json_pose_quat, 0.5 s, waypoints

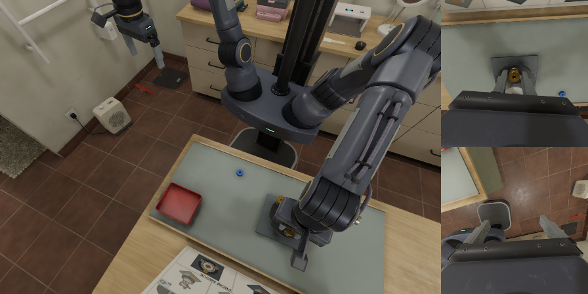R 380 -337 281, 0 0 -100, 0 -100 0, 110. L 548 275 111, 1 0 -100, 5 -100 0, 29. Base. Camera 722 190 662, -43 -32 -84, -57 82 -2
{"right": {"position": [0.380, -0.337, 0.281], "rotation": [0.000, -1.000, 0.001, 0.000], "gripper": 0.110}, "left": {"position": [0.548, 0.275, 0.111], "rotation": [0.002, -1.000, -0.023, -0.003], "gripper": 0.029}, "base": [0.000, 0.000, 0.000]}

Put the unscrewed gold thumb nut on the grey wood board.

{"right": {"position": [0.381, -0.336, 0.280]}, "left": {"position": [0.549, 0.276, 0.110], "rotation": [0.002, -1.000, -0.024, -0.003], "gripper": 0.015}}
